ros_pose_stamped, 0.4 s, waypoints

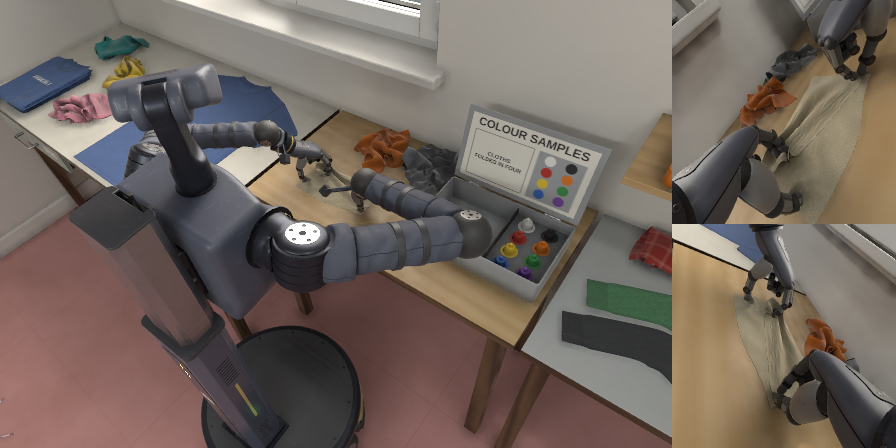R 459 -47 18, 1 1 -100, 75 66 1, 0, tips 15 41 123, 16 55 124, 7 45 63, -10 43 56, -22 42 51. L 498 156 16, 2 -1 -100, -84 53 -3, 58, tips 15 -11 124, 24 -85 125, 6 -84 125, -10 -40 65, -21 -39 59. Base. Camera -259 -649 1006, 47 47 -75, 61 -79 -11
right_pose: {position: {x: 0.4592, y: -0.0467, z: 0.0177}, orientation: {x: 0.410, y: 0.912, z: 0.006, w: 0.004}}
right_gripper: {position: 0.0000}
right_thumb: {thumb_x: 0.0153, thumb_y: 0.0414, thumb_z: 0.1228}
right_index: {index_x: 0.0164, index_y: 0.0546, index_z: 0.1240}
right_middle: {middle_x: 0.0066, middle_y: 0.0455, middle_z: 0.0626}
right_ring: {ring_x: -0.0099, ring_y: 0.0430, ring_z: 0.0557}
right_little: {little_x: -0.0219, little_y: 0.0416, little_z: 0.0509}
left_pose: {position: {x: 0.4985, y: 0.1564, z: 0.0162}, orientation: {x: -0.482, y: 0.876, z: -0.012, w: 0.007}}
left_gripper: {position: 0.0580}
left_thumb: {thumb_x: 0.0152, thumb_y: -0.0112, thumb_z: 0.1244}
left_index: {index_x: 0.0239, index_y: -0.0848, index_z: 0.1254}
left_middle: {middle_x: 0.0063, middle_y: -0.0835, middle_z: 0.1250}
left_ring: {ring_x: -0.0098, ring_y: -0.0402, ring_z: 0.0654}
left_little: {little_x: -0.0208, little_y: -0.0391, little_z: 0.0592}
base: {forward: 0.0000, left: 0.0000, turn_left: 0.000}

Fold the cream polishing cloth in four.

right_pose: {position: {x: 0.4592, y: -0.0467, z: 0.0176}, orientation: {x: 0.410, y: 0.912, z: 0.006, w: 0.004}}
right_thumb: {thumb_x: 0.0187, thumb_y: 0.0638, thumb_z: 0.1124}
right_index: {index_x: 0.0211, index_y: 0.0323, index_z: 0.1127}
right_middle: {middle_x: 0.0066, middle_y: 0.0447, middle_z: 0.0632}
right_ring: {ring_x: -0.0100, ring_y: 0.0432, ring_z: 0.0556}
right_little: {little_x: -0.0215, little_y: 0.0416, little_z: 0.0508}
left_pose: {position: {x: 0.4989, y: 0.1565, z: 0.0160}, orientation: {x: -0.483, y: 0.876, z: -0.012, w: 0.007}}
left_gripper: {position: 0.0397}
left_thumb: {thumb_x: 0.0153, thumb_y: -0.0203, thumb_z: 0.1244}
left_index: {index_x: 0.0237, index_y: -0.0762, index_z: 0.1254}
left_middle: {middle_x: 0.0063, middle_y: -0.0743, middle_z: 0.1245}
left_ring: {ring_x: -0.0098, ring_y: -0.0404, ring_z: 0.0600}
left_little: {little_x: -0.0203, little_y: -0.0402, little_z: 0.0548}
base: {forward: 0.0000, left: 0.0000, turn_left: -0.001}
